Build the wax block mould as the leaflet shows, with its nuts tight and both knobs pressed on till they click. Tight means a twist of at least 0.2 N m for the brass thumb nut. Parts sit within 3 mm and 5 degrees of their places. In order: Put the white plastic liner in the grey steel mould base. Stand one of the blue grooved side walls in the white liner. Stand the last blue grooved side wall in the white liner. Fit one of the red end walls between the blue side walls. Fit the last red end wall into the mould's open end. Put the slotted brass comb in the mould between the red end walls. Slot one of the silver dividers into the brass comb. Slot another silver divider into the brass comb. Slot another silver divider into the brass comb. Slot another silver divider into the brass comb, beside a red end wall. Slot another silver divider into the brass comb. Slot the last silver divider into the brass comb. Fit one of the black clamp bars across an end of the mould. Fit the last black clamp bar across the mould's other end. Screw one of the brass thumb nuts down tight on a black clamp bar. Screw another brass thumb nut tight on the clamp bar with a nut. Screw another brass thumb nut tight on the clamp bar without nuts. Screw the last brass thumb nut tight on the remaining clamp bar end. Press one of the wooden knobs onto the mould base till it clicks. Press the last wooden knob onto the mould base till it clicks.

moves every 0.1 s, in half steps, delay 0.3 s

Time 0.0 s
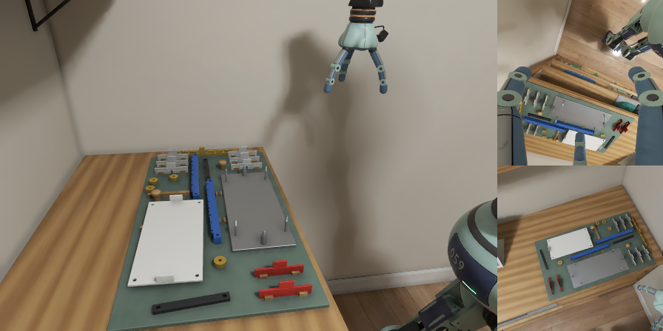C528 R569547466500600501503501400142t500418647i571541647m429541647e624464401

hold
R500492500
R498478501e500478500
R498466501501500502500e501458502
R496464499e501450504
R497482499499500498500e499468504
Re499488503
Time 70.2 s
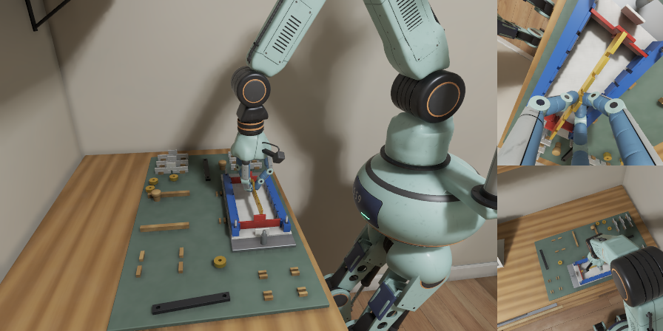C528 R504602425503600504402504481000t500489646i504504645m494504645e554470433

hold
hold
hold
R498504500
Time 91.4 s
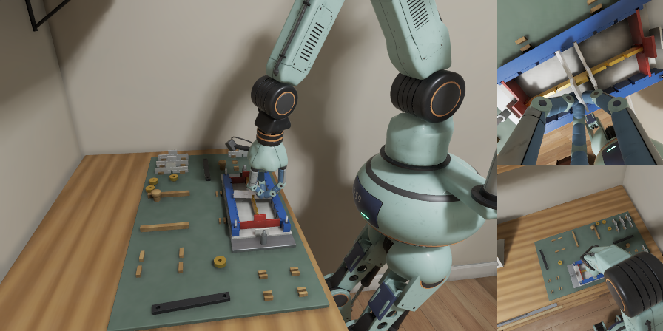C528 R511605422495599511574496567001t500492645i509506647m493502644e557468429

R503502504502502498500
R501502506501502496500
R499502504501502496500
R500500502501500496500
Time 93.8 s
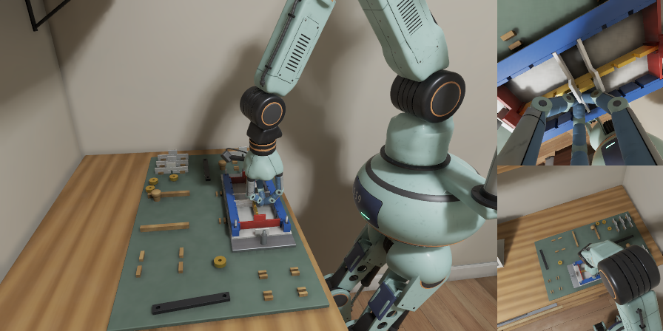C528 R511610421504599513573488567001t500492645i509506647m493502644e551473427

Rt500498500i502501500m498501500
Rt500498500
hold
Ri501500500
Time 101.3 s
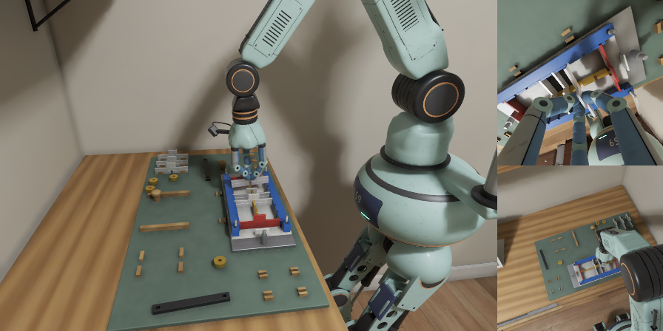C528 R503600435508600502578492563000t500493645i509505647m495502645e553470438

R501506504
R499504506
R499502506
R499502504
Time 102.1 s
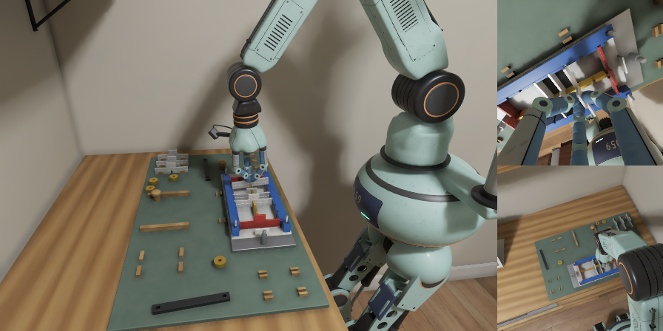C528 R503601436508600506576490564000t500493645i509505647m495502645e552471437

R498502498498500502500
R496504503498500502500
R497504507499498504500
R499502506499498504500
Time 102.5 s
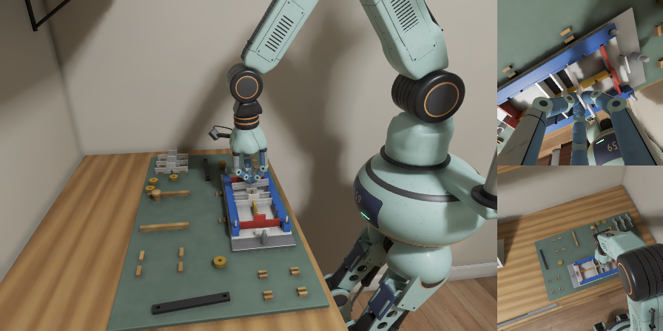C528 R503602435506600506576491564000t500493645i509505647m494502645e552471437

R500502500499500504500
R501502496501502504500
R501502494501504504500
R501502496
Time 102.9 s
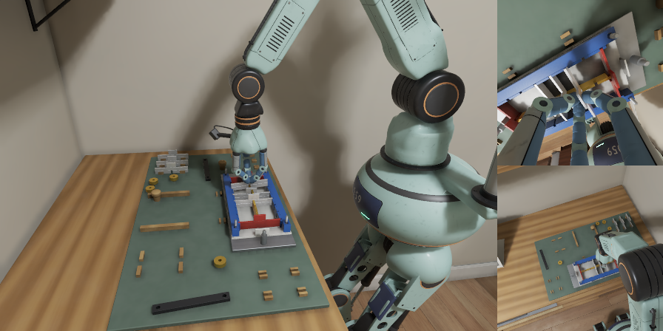C528 R503603435504600505576494565000t500493645i509505647m494502645e552470437

R502502502498500502500
R503504505499496504500
R503504504499496504500
R502504500499500504500
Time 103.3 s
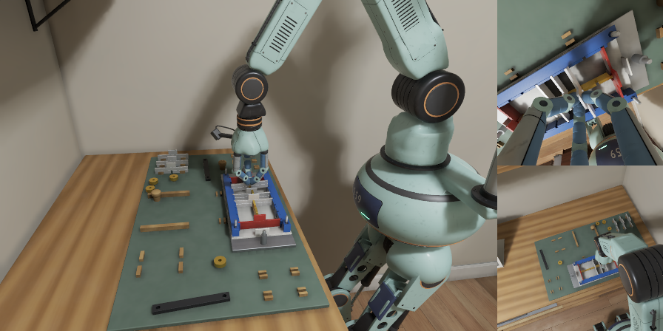C528 R503603435501600505577496564000t500493645i509505647m495502645e553470437

R502506500
R502506500
R504506501
R504504501
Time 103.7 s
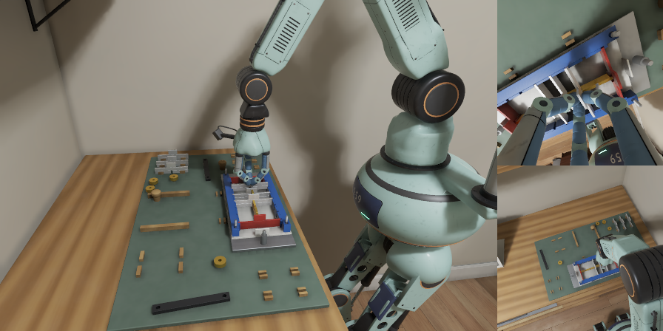C528 R503604435498600504576499565000t500493645i509505647m494501645e553470437

R502504500
R498504498
R498506500
R500508500
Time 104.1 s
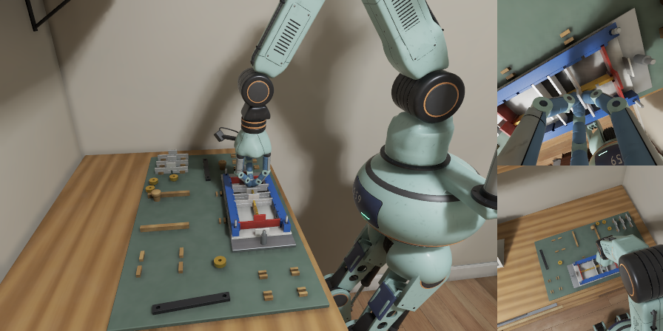C528 R504605435498600504576499565000t500493645i509505647m494501645e553470437

R500508500
hold
hold
Rt500515491i478487485m519490486
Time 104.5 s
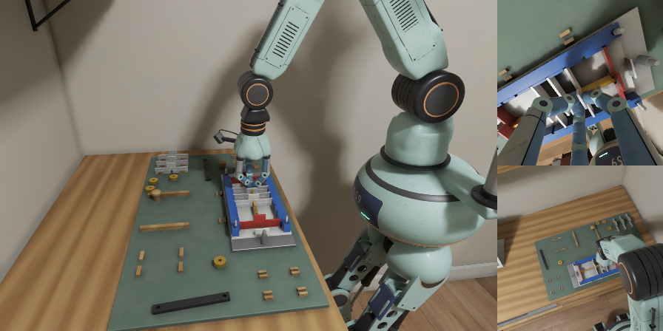C528 R504607435498600504576499565000t500493645i509505647m494501645e552471437

R500500500t500505497i492495496m507496496
Rt500499500i501500500m499500500
R500496500t500497500i503501500m498502500
R500482500t500496500i504502500m497503500
R495468503t500501499i499500499m500500499
R473468516t500496500i503502499m494504500
R447480529t500495501
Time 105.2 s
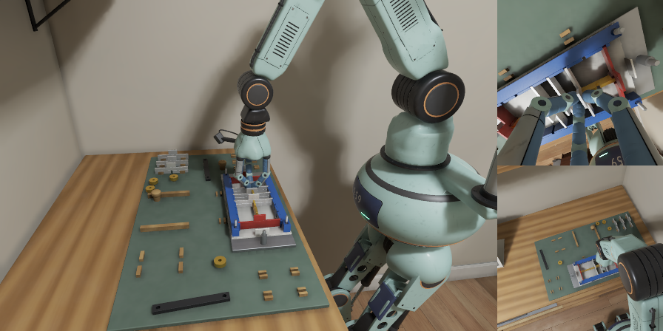C528 R504606435498600504576499565004t500490646i511507647m492502646e552471437

R420492540498502500500m494504501
R404498550t500497501m497503501
R396500553
R396500553498502498500
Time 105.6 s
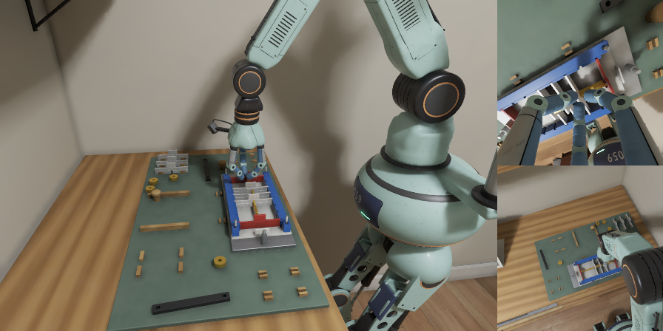C528 R495600440498600504576499565014t500485646i514508646m487506646e551471440

R396500553t500499500
R395500556
R397500555498500502500
R400502553
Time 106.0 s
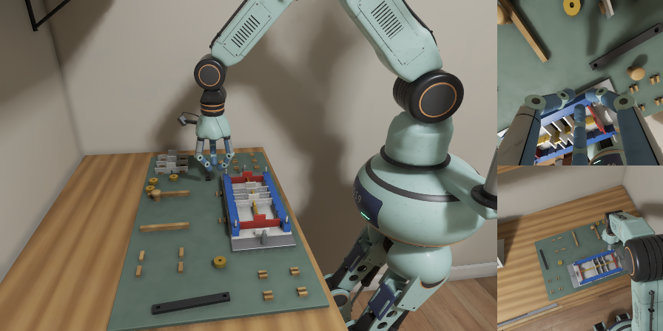C528 R476600450500600502577499564018t500483647i515509646m485508646e541480445

R415506544500502502500
R435512533500502500500
R463514520
R485514507
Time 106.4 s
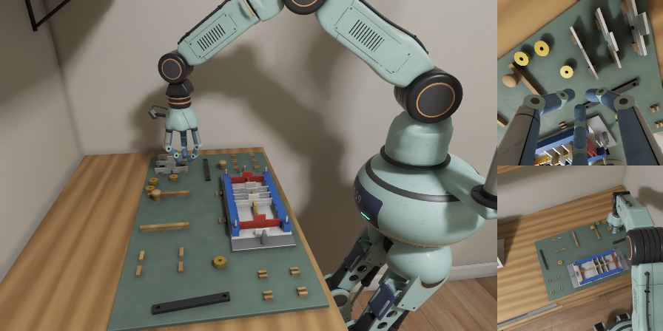C528 R453600462500600501577499563018t500483647i515509646m485508646e529495451

R496510501
hold
hold
hold
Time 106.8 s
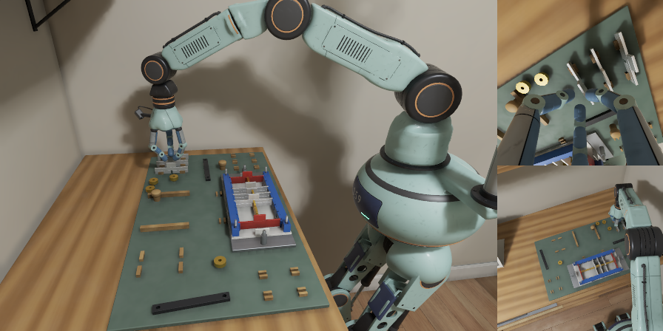C528 R444602467501600501578499563018t500483647i515509646m485508646e523506454

R500510500500500502500
R500522502
R500528502
R500526500
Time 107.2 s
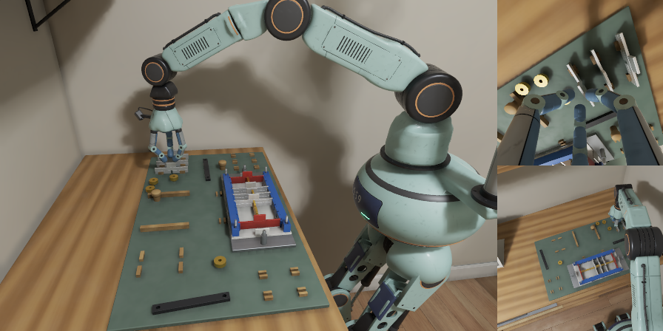C528 R444603467500600501578500563018t500483647i515509646m485508646e523506454

R500518500
R500510500
hold
hold
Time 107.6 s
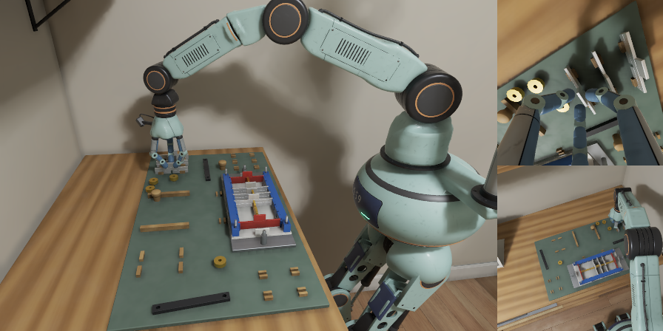C528 R444609467499600501578500563018t500483647i515509646m485508646e522508454

Rt500505500i497498500m504498500
hold
Rt500505500i497498500m504498500
Rt500505500i496498500m504498500
Rt500505500i496498500m504498500
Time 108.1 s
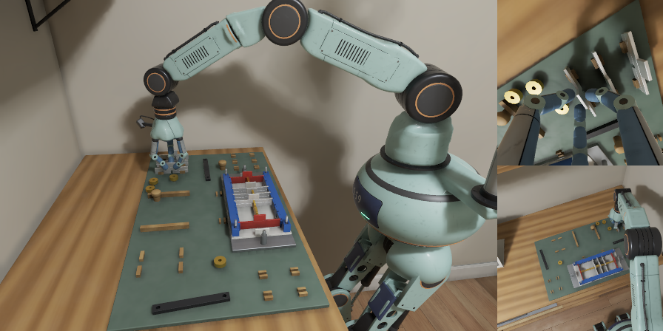C528 R444609467499600501578500563014t500485647i514508646m487507647e522509454

Rt500505500i496497500m504498500
Rt500500499i501500500m505497500
Rt500499499m505497499
Rt500509495i488493493m510495493
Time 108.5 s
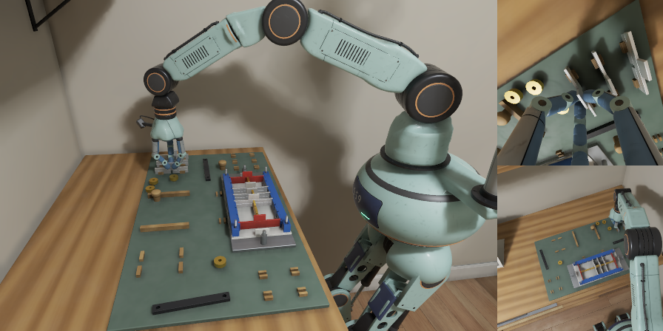C528 R444609467499600501578500563006t500490647i511507647m491505647e522509454

Rt500518491i478487486m519490485
R500496500t500523486i471484478m525486478
R500482500
R502466500i473484479
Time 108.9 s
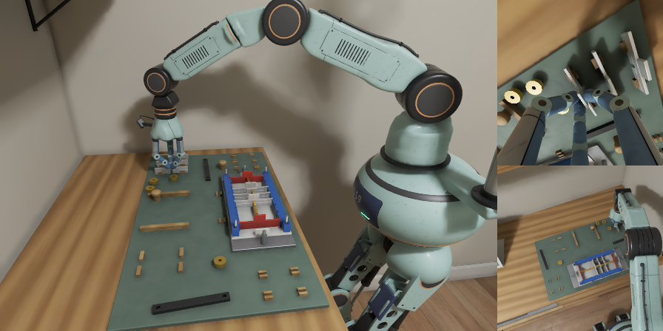C528 R444609467499600501578500563001t500492646i510506646m494503646e522509454

R507452496
R515446493
R532452485
R551462478500500498500
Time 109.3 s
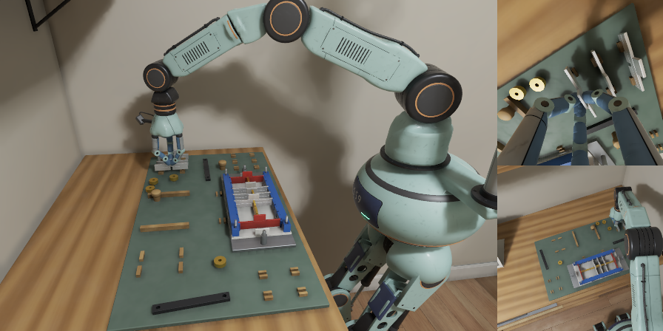C528 R444606467499600501578500563000t500494645i509506646m495503646e523507454

R575476467499500496500
R594490459501500494500
R602496457501500494500
R603498455500500492500
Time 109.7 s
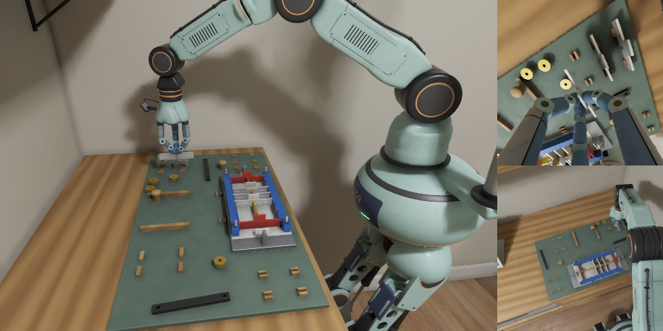C528 R453595463499600501578500563000t500494645i509506646m495503646e532491451

R603500455500500492500
R604502457501500494500
R602502457501500494500
R592504459501500494500
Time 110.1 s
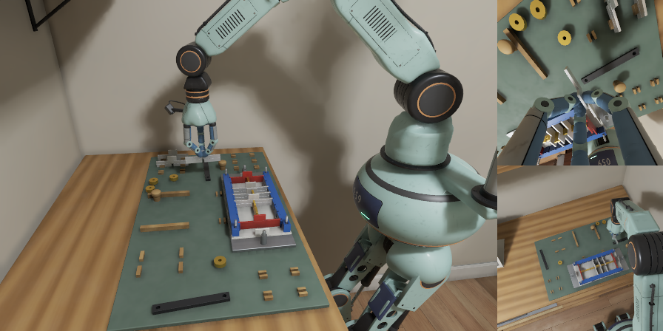C528 R475594453503600502578496563000t500494645i509506646m495503646e544477446

R573514467499500494500
R551522478499500494500
R526522489
R509518496
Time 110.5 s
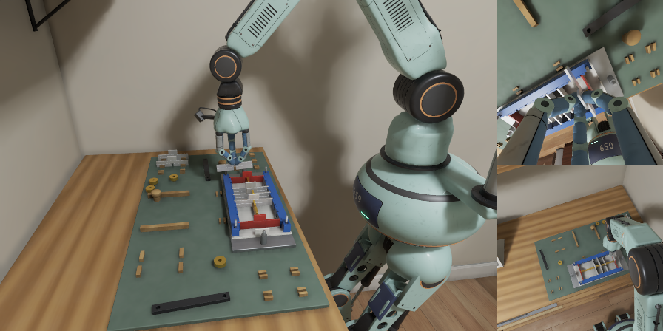C528 R494595445506600502578494563000t500494645i509506646m495503646e552471442

R502510500
hold
hold
hold
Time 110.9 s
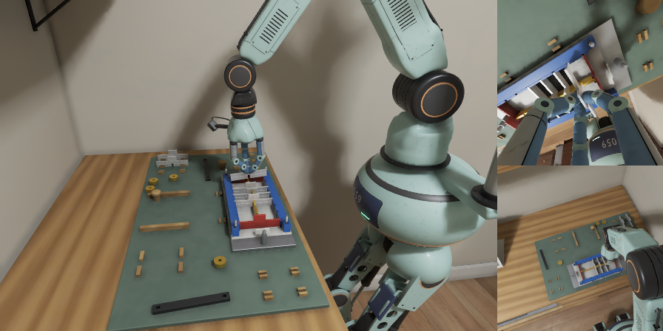C528 R502599442509600502577492563000t500494645i509506646m495503646e552470441

R500500500502500502500
R502502498505498505500
R502506498507498505500
R502508498
R500508502
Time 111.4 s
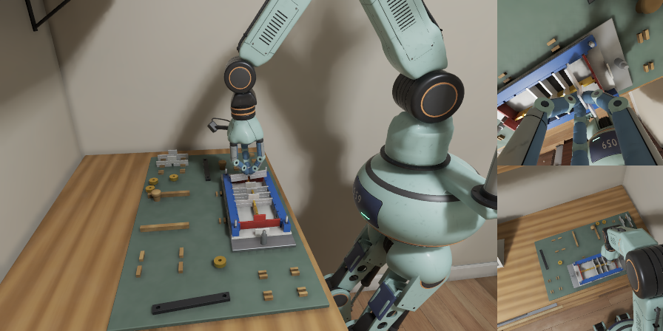C528 R502600442508600503578492563000t500494645i509506646m495503646e552470441

R499504504
R499502506
R499502506
hold
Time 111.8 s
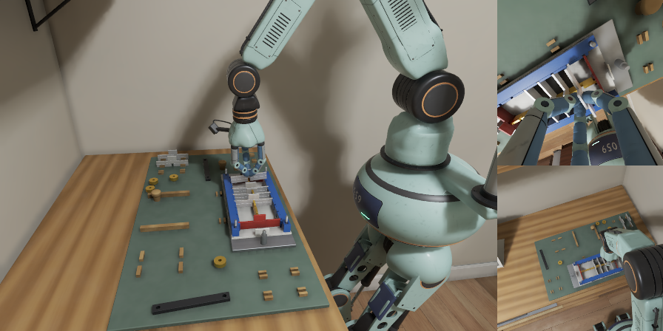C528 R502601442506600506577492563000t500494645i509506646m495503646e552470440

R500502498
R501504494500500502500
R501504494
R499502496
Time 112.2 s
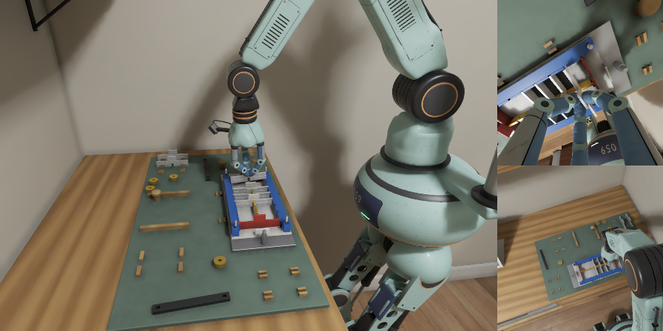C528 R502601443506600506577492563000t500494645i509506646m495503645e552471440

R496502503498500502500
R497502505499500504500
R499502506499498504500
R501502504499498504500
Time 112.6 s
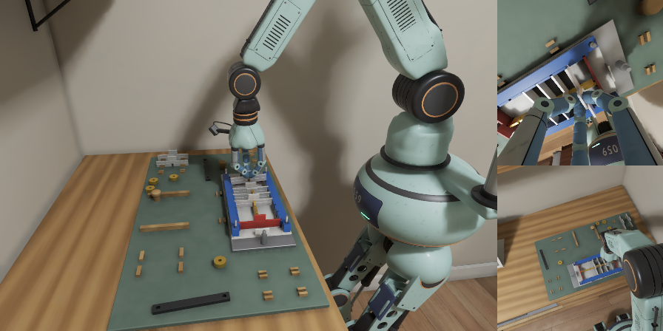C528 R502602442505600506577492563000t500494645i509506646m495503645e552471440

R500502498499502504500
R501502494
R501504494500504502500
R502504498501502504500
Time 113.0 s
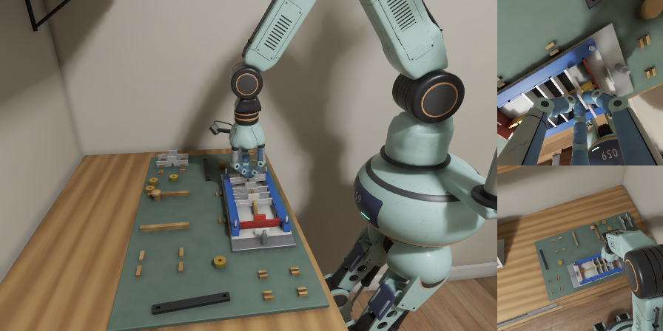C528 R501603443502600505577495564000t500494645i509506646m495503645e552470440

R501502504499496504500
R503504505499496504500
R503506504499500504500
R502506500499502504500
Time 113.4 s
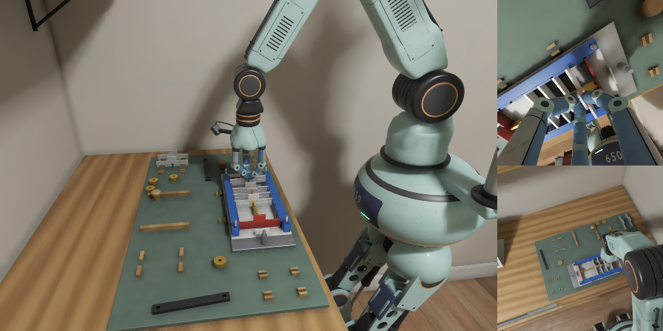C528 R501603442500600505578497562000t500494645i509506646m495503645e553470440

R502504500
R504504501
R506504501
R504504499
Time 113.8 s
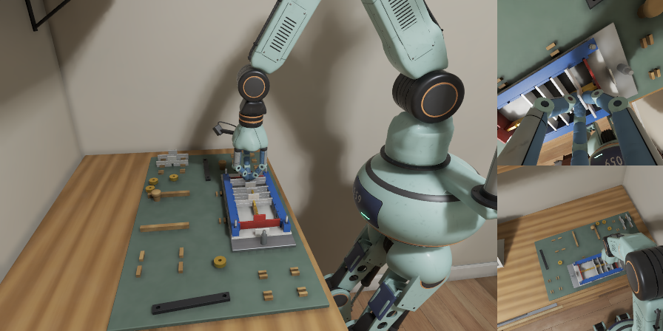C528 R502604442496600504578501563000t500494645i509506646m495503645e553470440

R500504500
R498506500
R498508500
R500508500
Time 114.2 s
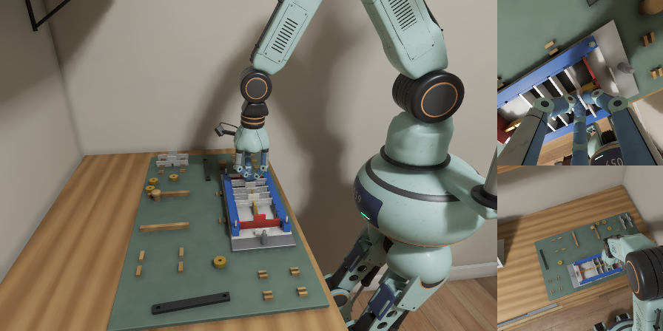C528 R503605442496600504578501563000t500494645i509506646m495503645e553470440

R500506500
hold
hold
R500500500t500515492i480488487m518490487
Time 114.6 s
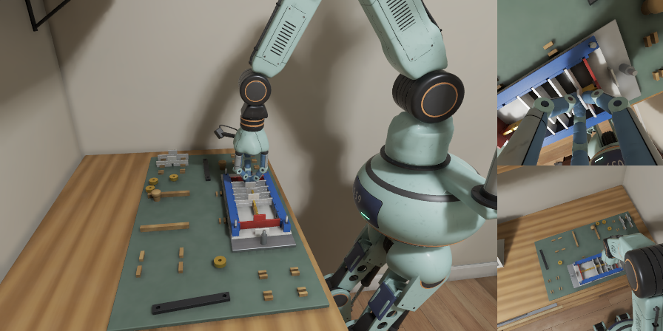C528 R502607442496600504578501563000t500494645i509506646m495503645e552471440

Rt500504498i494496497m506497497
R500498500t500499500i501501500m499501500
R500496500t500497500i503502500m497502500
R500484500t500496499i503502499m496502499
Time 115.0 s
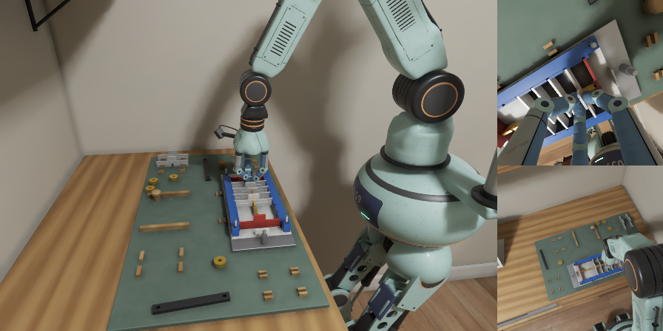C528 R502607442496600504578500563000t500493646i510506646m494503646e552471440

R496470503t500501499i499499499m501500499
R480470512t500494500i504502500m495503500
R460478524t500493501i502501500m494503501
R436488537m494503501
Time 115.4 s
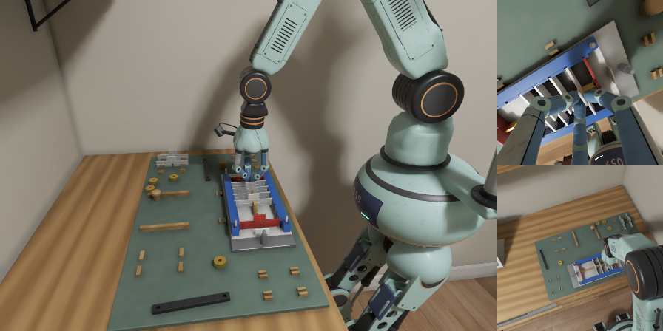C528 R502603443496600504578501563007t500490645i513508646m491505645e554469441

R418496547500500498500m497502501
R410500551498500498500
R409500553t500499500m499501500
R409500555500500500500
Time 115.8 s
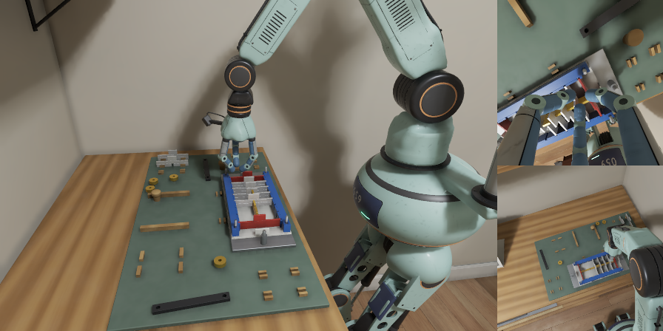C528 R492600449497600504578500563017t500484646i514509646m486508646e552470443

R409500555500500500500
R407500553498500500500
R407500555
R411502553500500500500
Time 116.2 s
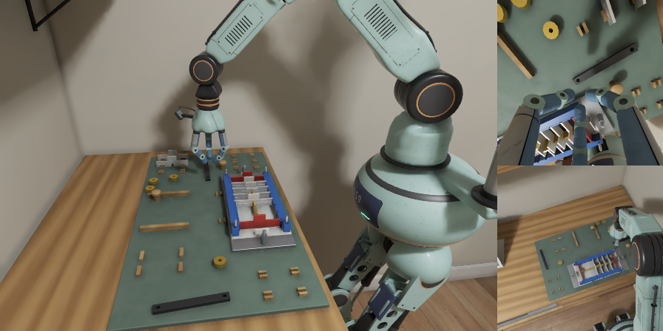C528 R472600461498600502578500563018t500483646i514509646m485508646e541480449

R414504550
R431508540
R449512531
R473514516498500502500
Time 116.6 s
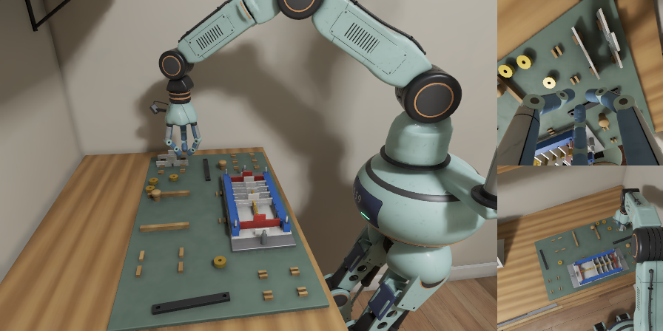C528 R452600472500600501578499563018t500483646i515509646m485509646e529495455

R489512506
R498506500
hold
hold
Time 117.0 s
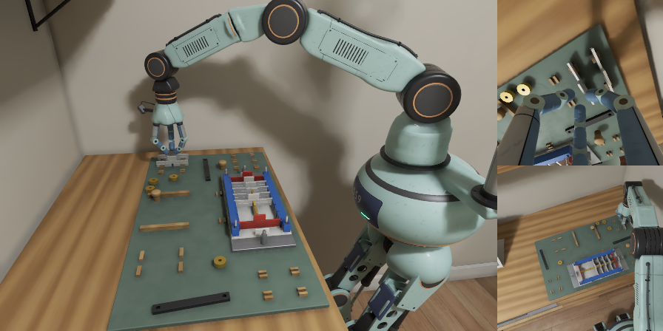C528 R443602478499600500578500563018t500483646i515509646m485509646e523509459

hold
R500512500502502500500
R498524502
R498528500
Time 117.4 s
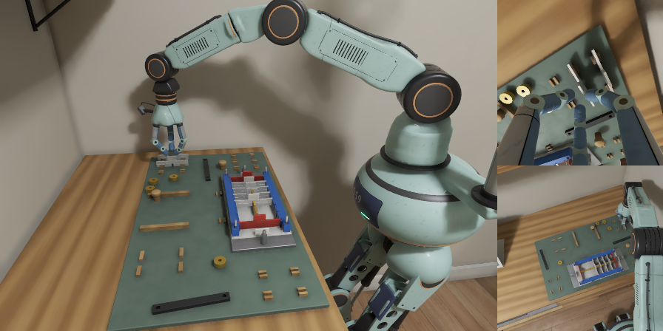C528 R443603478499600501578501563018t500483646i515509646m485509646e523509460

R500526500
R500518500
R500510500t500504500i497498500m504498500
hold
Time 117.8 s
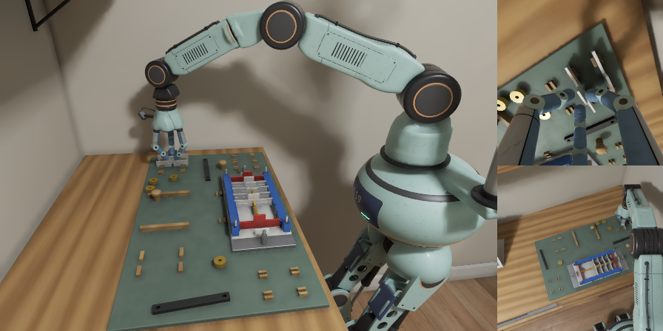C528 R442608478499600501578500562018t500483646i515509646m485509646e522512460

Rt500504500i497498500m504498500
Rt500504500i497498500m504498500
Rt500504500i497498500m504498500
Rt500504500i496498500m504498500
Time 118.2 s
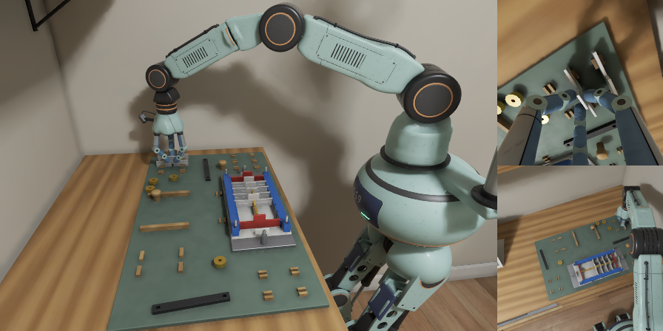C528 R442610478499600501578500562011t500486646i512507646m488507646e521513460

Rt500505500i501500500m504497500
Rt500505500m500500499
Rt500505500m499501500
Rt500507496i487493494m511494494
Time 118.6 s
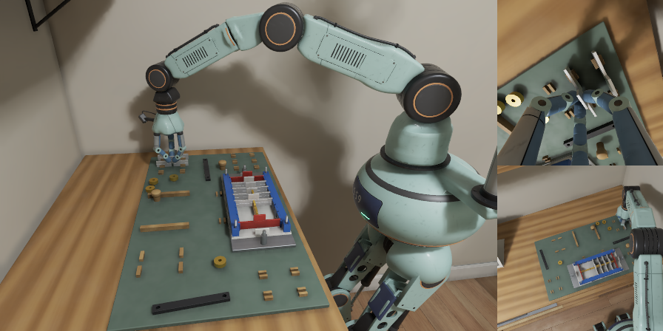C528 R442610478499600501578500562006t500490647i511507647m491505647e521513460

Rt500514490i477487486m521488486
Rt500520485i471483478m527484478
R500496500i473484479
R500482500i473484479
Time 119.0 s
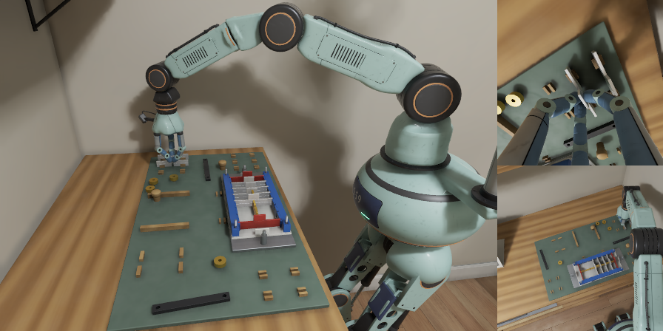C528 R442610478499600501578500562001t500494647i510507647m493504646e521513460

R502464500500498500500t500519487
R505450495500494500500
R510444490500484500500
R526450475500464500500
